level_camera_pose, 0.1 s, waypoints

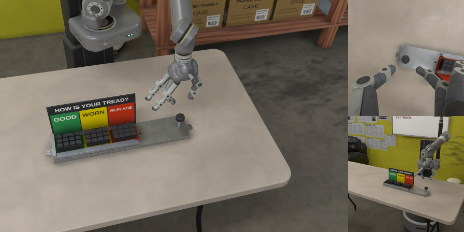R 86 1117 1138, 3 99 -10, -92 -1 -40, 52, tips 0 -39 176, 30 122 160, 0 36 178, -30 125 157. Base. Camera 1301, 4 73 68, 100 -5 0
R522779534503599490408499460052t500500500i500500500m500500500r500500500 B500500500

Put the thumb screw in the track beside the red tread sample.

R521790534502600497418500443052t500499500i500504496r500501500
